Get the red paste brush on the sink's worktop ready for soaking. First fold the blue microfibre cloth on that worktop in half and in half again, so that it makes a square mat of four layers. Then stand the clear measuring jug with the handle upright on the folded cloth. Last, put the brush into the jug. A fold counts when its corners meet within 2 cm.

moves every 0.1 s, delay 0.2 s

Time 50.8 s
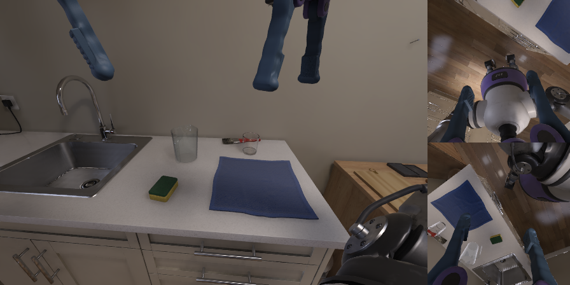C526 R526509312500600500423500436100e597483292 L463505284500600500577500564100e429471215

hold
R501500501500501500500
R503498506501504502500
R507496514502510505500
R513494523502517507500
R520492531502523509500e516516504
R527493539502529511500e520522506
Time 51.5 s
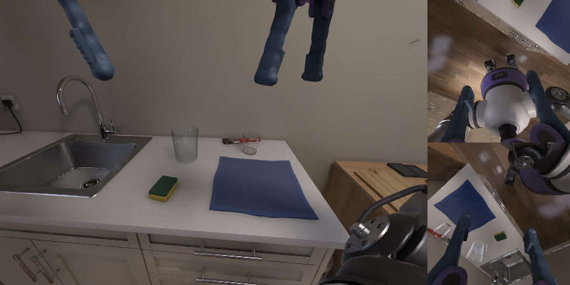C526 R529507318494600503414496448100e601486292 L463505284500600500577500564100e429471215

R534495547501535513500e523526507
R541499553499540515500e524531508
R547507558497544516500e523535510
R552516561494547515500e521539513
R554526563490549514500e517541517
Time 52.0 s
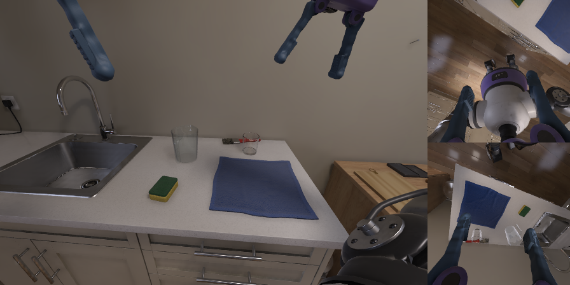C526 R550506345472595513406470515100e613502297 L463505284500600500577500564100e428471215

R553538564487550514500e513543520
R549548562485550512500e508544523
R542556558484549508500e502542525
R533562554483547505500e496538528
R524563550482545503500e491535529
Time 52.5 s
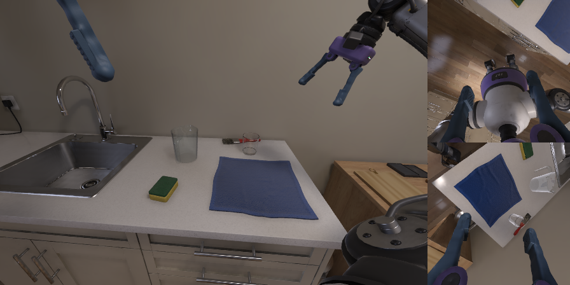C526 R577528379465592519468469589100e619526309 L463505284500600500577500564100e428471215

R516562544483542500500e487531530
R509558539485538496500e484526528
R503551533488534494500e483520526
R499543528491531492500
R498535524493527491500
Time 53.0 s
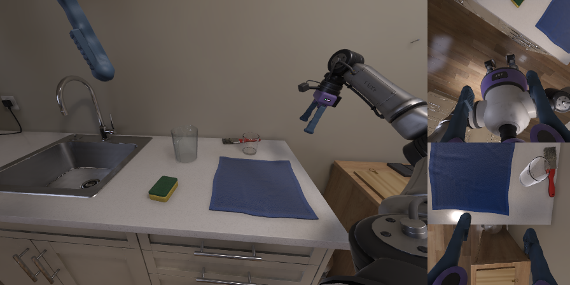C526 R585561402478597513541497591100e611542325 L463505284500600500577500564100e428471215

R497527520495522492500e482508518 Le499500500
R497519516497518493500e486504513
R497512512499514494500e489503511
R498509508500509495500e492502508
R499504505500505497500e496500504
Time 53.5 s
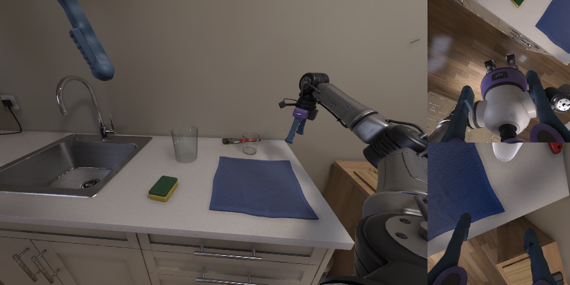C526 R583575413496600509573497568100e602547334 L463505284500600500577500564100e428471215

hold
hold
R500502500500500500461
R502514500498501500500
R503527501495503499460
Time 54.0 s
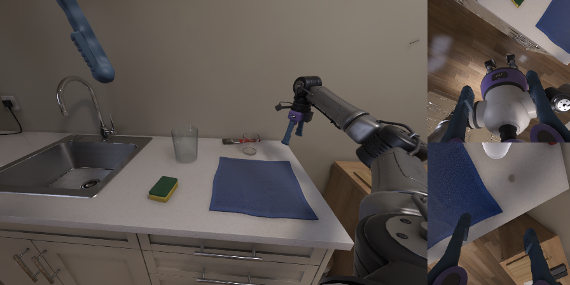C526 R583576414499600509576495565100e601547335 L463505284500600500577500564100e428471215

R504533502494504499460
R503531502495503500474
R502518500497502500500
hold
hold
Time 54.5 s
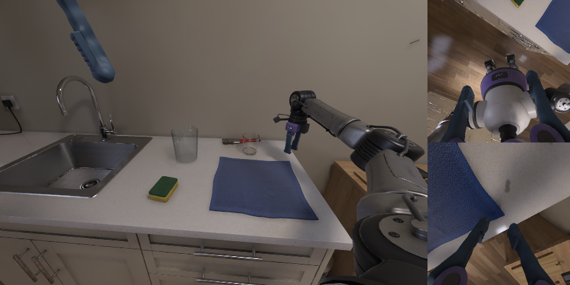C526 R585591414500600500580500560036e599550337 L463505284500600500577500564100e428471215

R500500500
R501502500
R501511502
R501520503
R500525503500499500500
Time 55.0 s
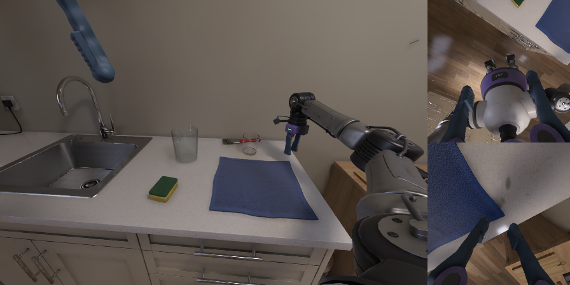C526 R585593415500600500580500560036e599550337 L463505284500600500577500564100e428471215

R500525502
R501522501
R501517500
R500510500
hold
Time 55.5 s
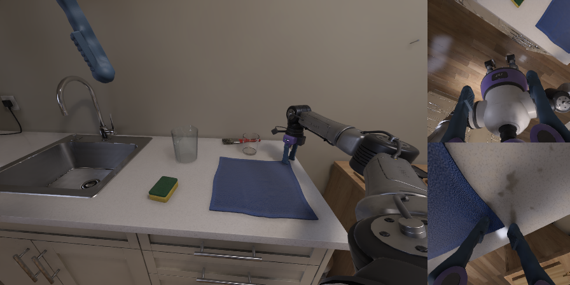C526 R585605416500600500579500561036e599552337 L463505284500600500577500564100e428471215

hold
R499505499500500500490
R497504498500500500480
R496504497
R496504498500499499475
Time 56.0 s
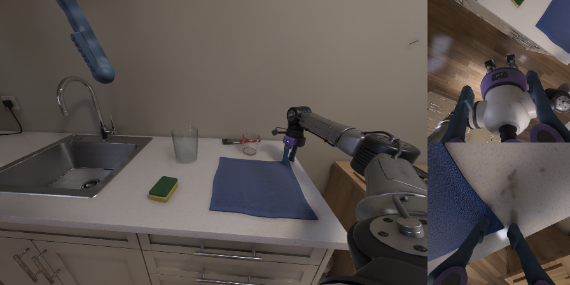C526 R585605415499600500579501561033e599552337 L463505284500600500577500564100e428471215

R497503498
R497502498500500499495
R497502497
R497502497
hold
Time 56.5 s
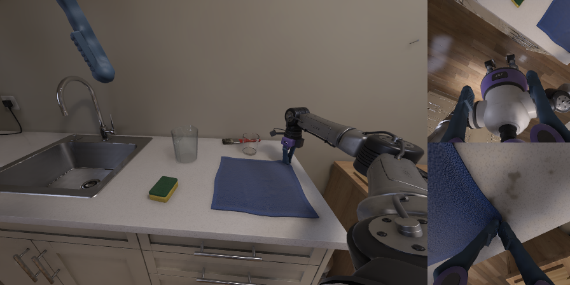C526 R583605414500600500579500561001e600552336 L463505284500600500577500564100e428471215

hold
R499502500
hold
R499500499
R499494497
R499486495500499500500
R499477491500495500500
R498472487500491500500
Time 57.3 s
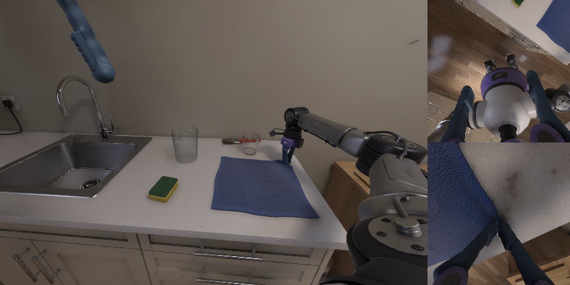C526 R582604412500600500579500561001e602551334 L463505284500600500577500564100e428471215

R498471484500487500500
R497471482499484500500
R497472480499483500500
R497474479500483500500
R497475477499483501500
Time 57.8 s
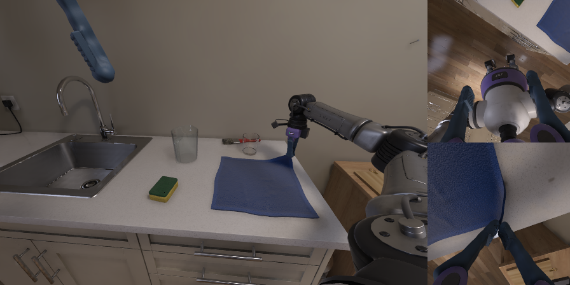C526 R581588404501600500563499578001e608546329 L463505284500600500577500564100e428471215

R497476476499483501500e511496489
R497477475500483500500e511498489
R497479474499483500500e509497488
R496481474499484500500
R496484474499485500500
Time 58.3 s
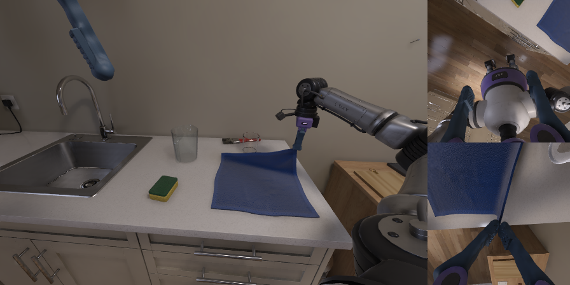C526 R579574391500600501534499594000e614542321 L463505284500600500577500564100e428471215

R497487477499489500500
R498491481499493500500
R498496489
R499499497
hold
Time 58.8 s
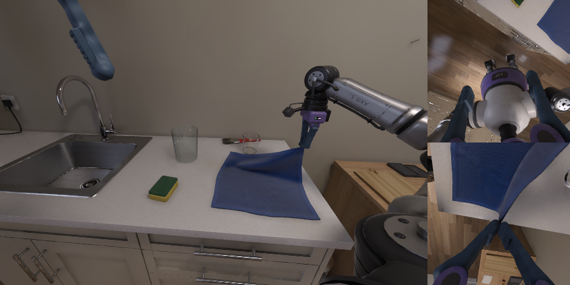C526 R577567379500600500513500599000e618540316 L463505284500600500577500564100e428471215

hold
hold
hold
hold
R500500500500499500500
R500501498
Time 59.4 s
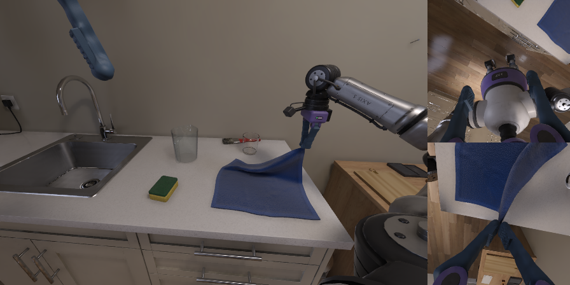C526 R577567378500600500514500599000e618540316 L463505284500600500577500564100e428471215

R500503491500497500500
R500506484500494500500
R499509478500489500500e511489478
R498511474500486500500
R498514472500484501500
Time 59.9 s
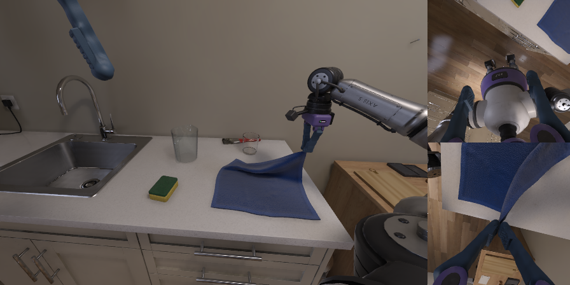C526 R577569372500600500503500600000e621538309 L463505284500600500577500564100e428471215

R499516472500483501500
R499518473500483500500
R498519475500483500500
R498520475499483500500
R499521476499483500500
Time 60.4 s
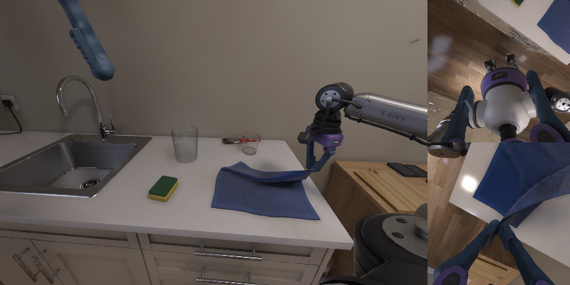C526 R576579357500600501471500596000e626534295 L463505284500600500577500564100e428471215

R499523477500483501500
R499523479500484501500
R499523481500485500500e503502485
R499523483500488500500e502504488
R500521487499493500500
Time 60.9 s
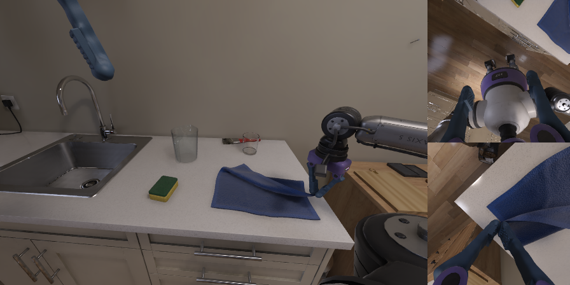C526 R575592344500600500443500582000e629534285 L463505284500600500577500564100e428471215

R500518490499497500500
R500516492
R500513494
R500506497
hold
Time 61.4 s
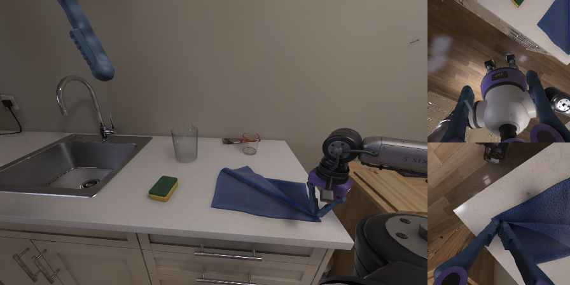C526 R575602339500600500437500578000e629534281 L463505284500600500577500564100e428471215

hold
R500500499500500500528
R501500498
R502499497
R502498496
R502497496
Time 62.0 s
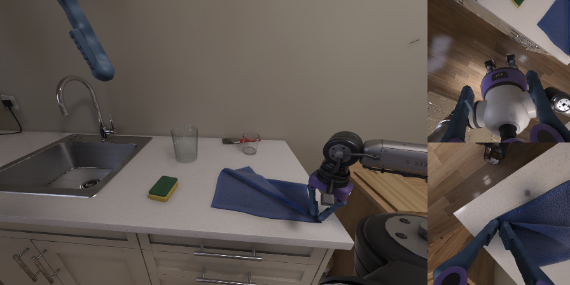C526 R575602338500600500438500578024e629533280 L463505284500600500577500564100e428471215

R501493497
R497484504
R492476513500501500500
R485474525500505500500e496506533
R479475537500510500503e492508548
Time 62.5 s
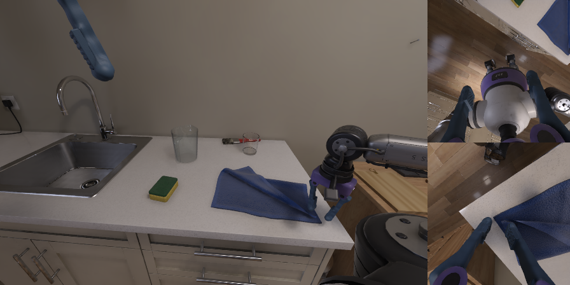C526 R574595339500600500438500578028e629533281 L463505284500600500577500564100e428471215

R473484546500518500500e485508559
R469494551500524500505e479510562
R468499553500527500500e474515560
R469500553501527500500e469520557
R469500554501527500500
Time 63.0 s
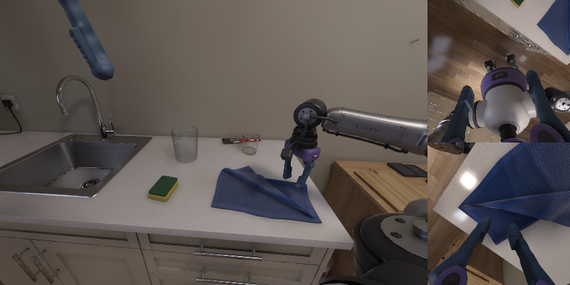C526 R559587364500600499470501595033e620539312 L463504284500600500577500564100e428471215

R469500553501527499504
R470501552501527499500
R471500550501526500500
R477500541501521500500
R483500530502514499500
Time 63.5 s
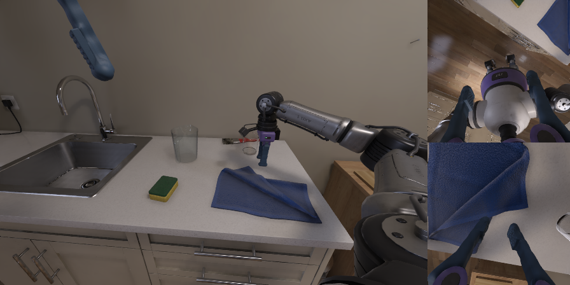C526 R542587393499600499521502598037e597550338 L463505284500600500577500564100e428471215

R492500516502507499500
R498500505
R501500501
hold
hold
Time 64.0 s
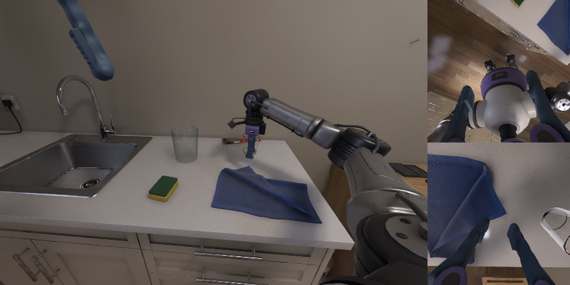C526 R538587401500600500533500594037e589551343 L463505284500600500577500564100e428471215

hold
hold
R501500500
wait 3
R499512502500503500500
R498524504500505500500
R498532505500506500500
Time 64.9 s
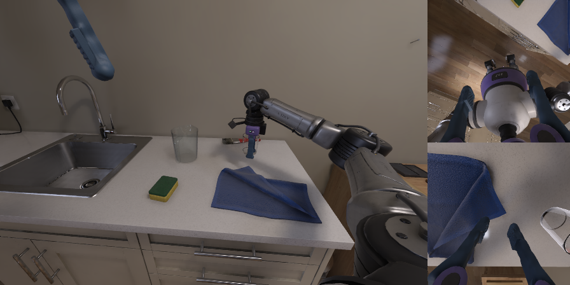C526 R538587402500600500534500594037e589552343 L463505284500600500577500564100e428471215

R498533504500506500500
R499529502500504500500
R500522501500502500489
R499512499
R498504497500500500480
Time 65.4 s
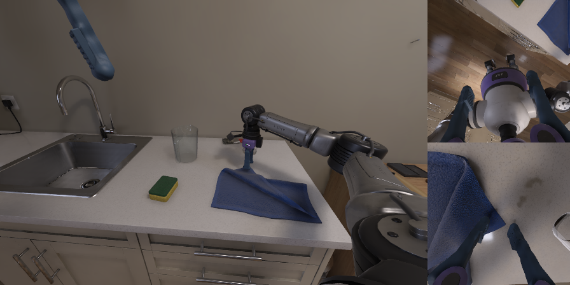C526 R537603403500600500543500590037e589556343 L463505284500600500577500564100e428471215

R499504496
R499503497500500500492
R498503496
R499502496500499500495
R499502495
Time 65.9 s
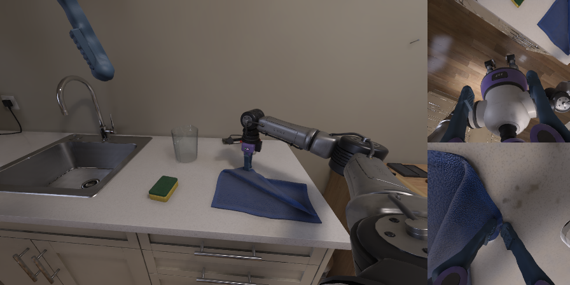C526 R536605402500600500543500590005e590556343 L463505284500600500577500564100e428471215

R499502496500500500500
R499502497
hold
hold
hold
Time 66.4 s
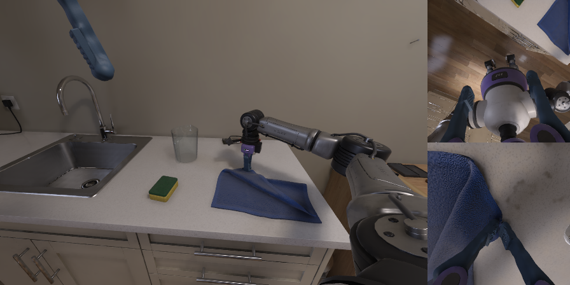C526 R535605400500600500543500590003e591555342 L463505284500600500577500564100e428471215

R498491496500501500500
R495479491500502499500
R492470486500505499500
R489465482500507500500
R487465478500509500500
R485468476499510500500
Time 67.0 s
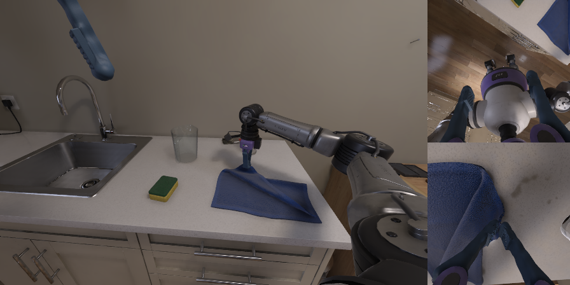C526 R533595395500600500548499588002e591553342 L463505284500600500577500564100e428471215

R483471474499509500500
R483474472499509500500
R485480474499508500500
R488488480500506500500
R493494489
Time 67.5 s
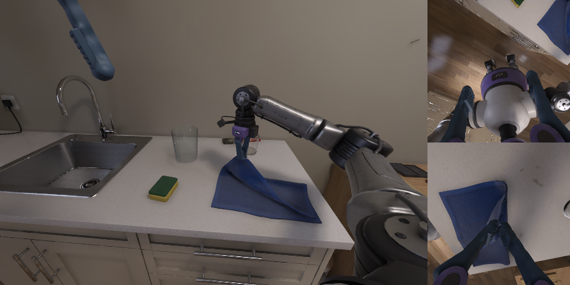C526 R524578381500600500562500578002e589551344 L463505284500600500577500564100e428471215

hold
hold
hold
hold
hold
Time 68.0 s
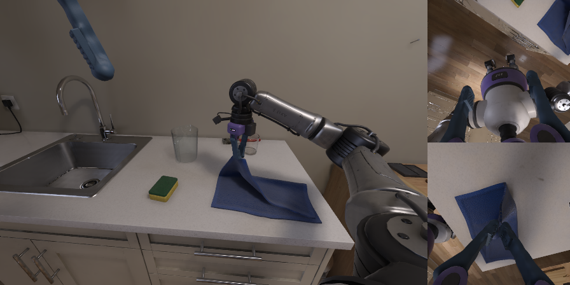C526 R521576377500600500565500576002e588551344 L463505284500600500577500564100e428471215

hold
R499500500
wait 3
R493505491499503500500e501497500
R485510482499506500500e498500501
R480515475500509500500
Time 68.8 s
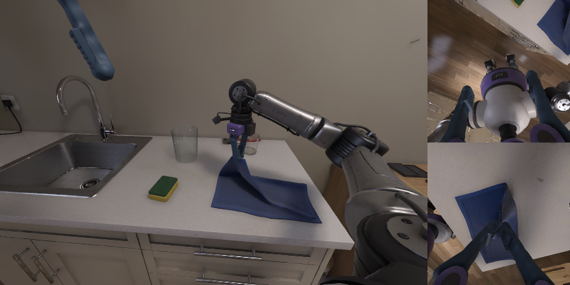C526 R520577375500600500566500575002e588550344 L463505284500600500577500564100e428471215

R478521472500510500500
R478526472500511500500
R479528474500511501500
R482530477500509501500
R484530480499508500500
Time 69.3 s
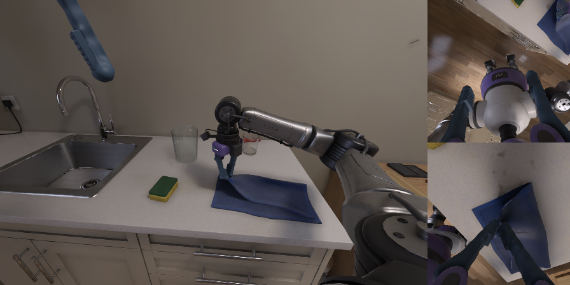C526 R508589361500600501579499561002e584555346 L463505284500600500577500564100e428471215

R488527485499505500500
R493521491500502501500
R497511496
R499503499
hold
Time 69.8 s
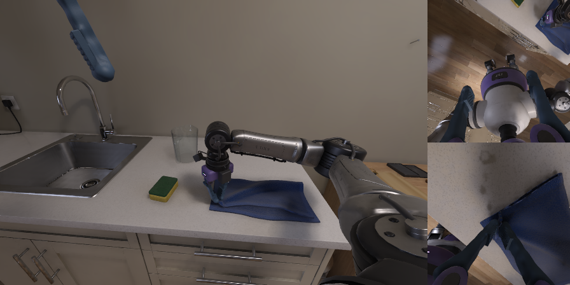C526 R503602354500600500584500555002e581559346 L463505284500600500577500564100e428471215

hold
R499500499500500500525
R498499498
R498499497
R497498497
R497496497
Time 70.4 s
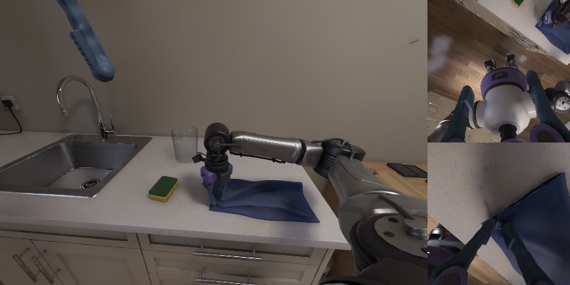C526 R502602353500600500584500555027e581560346 L463505284500600500577500564100e428471215

R498493497
R505485497
R515477496500499500500
R528474495500492500500
R540477492500483499504
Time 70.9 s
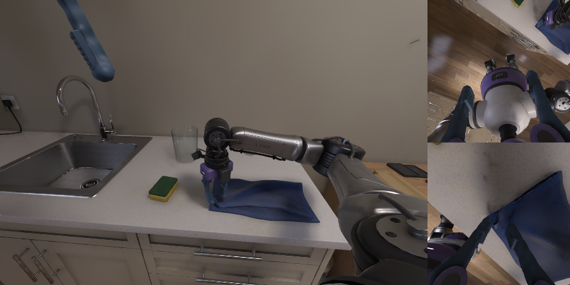C526 R504595351500600500583500555027e583557346 L463505284500600500577500564100e428471215

R551487490500472499500
R557498489500462499506
R559504489501457499500
R559505489501456499503e551470441
R558505489501457499500e544471434
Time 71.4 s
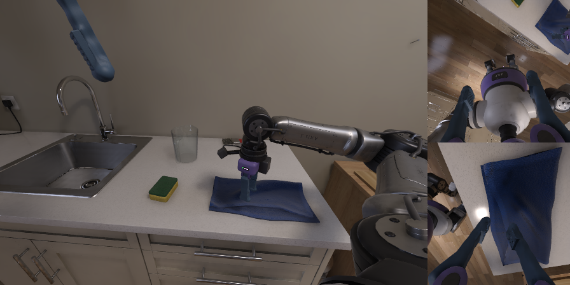C526 R532590346500600502539498592033e609545327 L463505284500600500577500564100e428471215

R557504489501458500500e535475430
R555504489501458499500e527482431
R552504490501459499500
R544504492500467500500
R535503494500477500500
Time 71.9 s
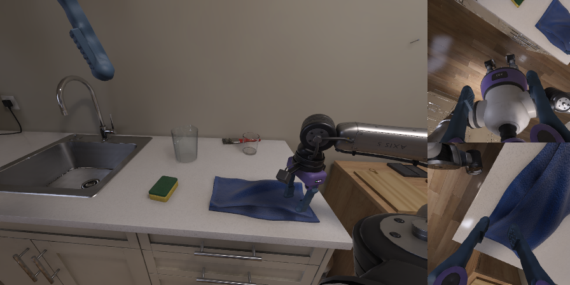C526 R563592340498600504461496592036e627532289 L463505284500600500577500564100e428471215

R520502496500487499500
R507500499500495499500
hold
hold
R499508500500497500503
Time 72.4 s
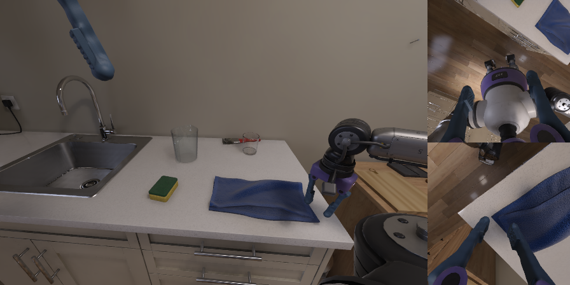C526 R573593338497600504441495581036e629531278 L463505284500600500577500564100e428471215

R499517501500493500500
R499521501500491500500
R499520501500491500500
R500518500500494500500
R500515500500498500492e500504504
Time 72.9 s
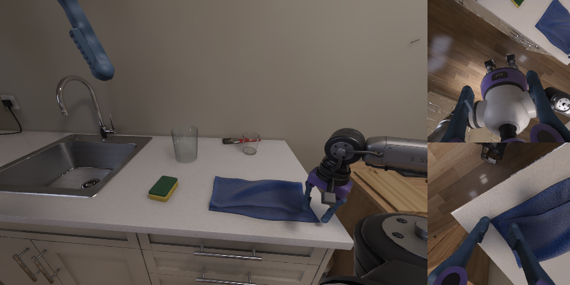C526 R572601338497600503432496573036e629531280 L463505284500600500577500564100e428471215

R499508501
R497505503500500500490
R497505503499500499490
R497505504499500499490
R498504503499500499491
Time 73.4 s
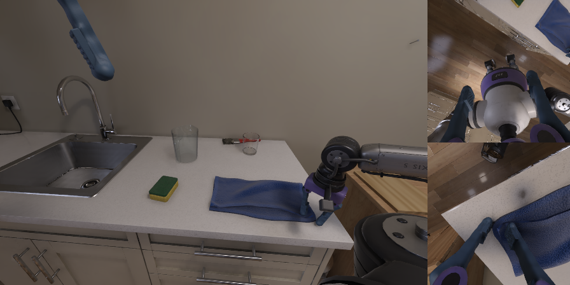C526 R571604340496600504430495571019e629532282 L463505284500600500577500564100e428471215

R498504503499500500492
R497504503499500500495
R497503503
hold
hold
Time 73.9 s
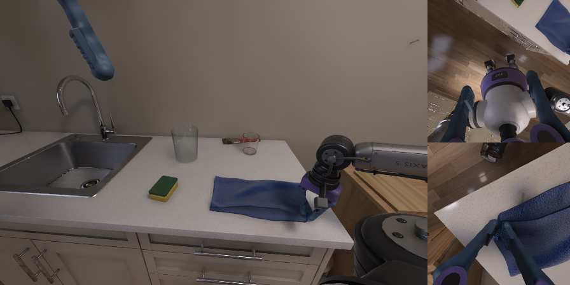C526 R570604341496600504430495571005e628533285 L463505284500600500577500564100e428471215

hold
R497494501499500500490
R493483501499499499500
R488474502500494499500
R484469502500489500500
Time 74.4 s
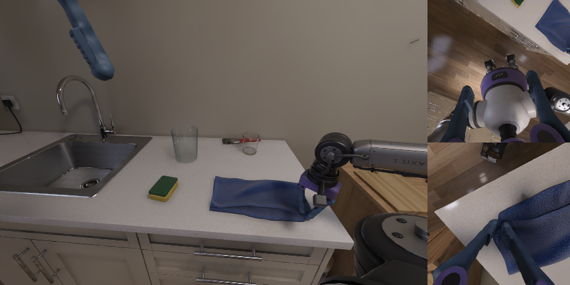C526 R568601341497600503429496571004e628533286 L463505284500600500577500564100e428471215

R481468503499485500500e497507520
R480469503499483499500e494510527
R478470504499482499500
R476471504499482499500
R474474504499482499500
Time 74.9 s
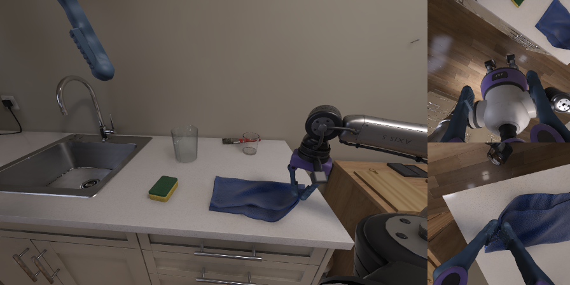C526 R558583343498600501412497548004e625537298 L463505284500600500577500564100e428471215

R472475504500482499500
R471477504500482499500
R472480504499483499500
R475485504500487499500
R479490504500492499500
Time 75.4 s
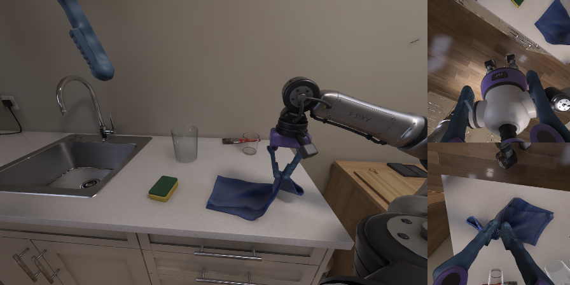C526 R542570345499600500401500516004e614542321 L463505284500600500577500564100e428471215

R488495502500496500500
R496499500
hold
hold
hold
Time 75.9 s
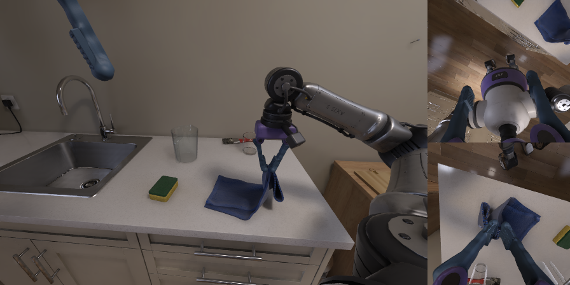C526 R536567346500600500400500509004e608544329 L463505284500600500577500564100e428471215

hold
hold
hold
hold
R489502503500496500500
R476506506500491500500
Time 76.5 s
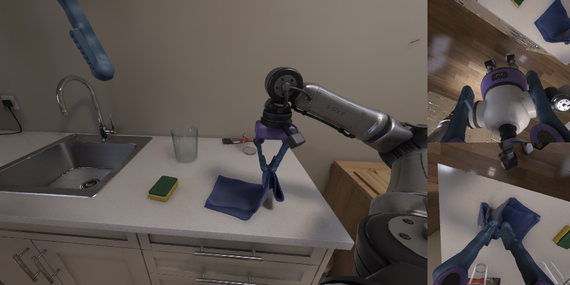C526 R537567346500600500400500509004e608544329 L463505284500600500577500564100e428471215

R466514507500486500500
R461520507500483500500
R461525507500482500500
R462528508501482500500
R464531507501482501500e474511514
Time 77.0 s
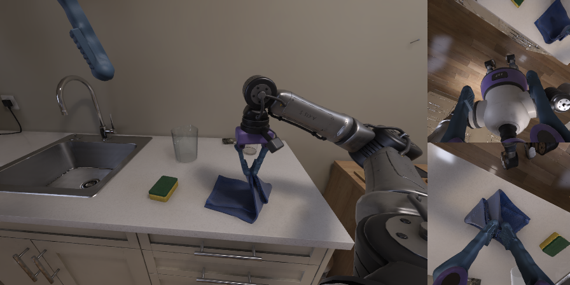C526 R521574349501600499401500486004e592551342 L463505284500600500577500564100e428471215

R466533506500482501500
R471533506500485501500
R476533505501489501500
R483529503501493501500
R489523502
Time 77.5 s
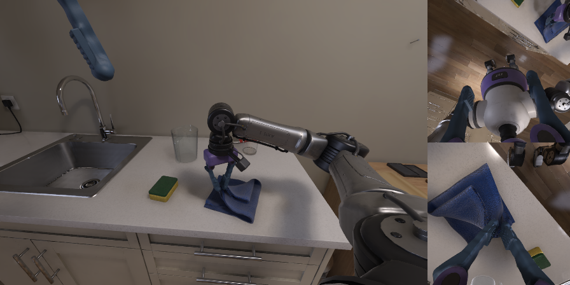C526 R502592353501600499410500456004e578558348 L463505284500600500577500564100e428471215

R494513501
hold
hold
hold
hold
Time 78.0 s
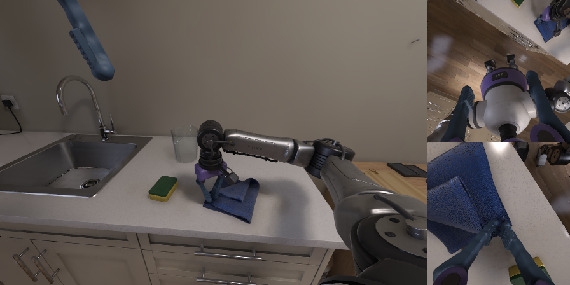C526 R498600354500600500412500453004e576561348 L463505284500600500577500564100e428471215

R499500500500500500524
R498500499
R497499498
R496498498
R496496498
R497493498
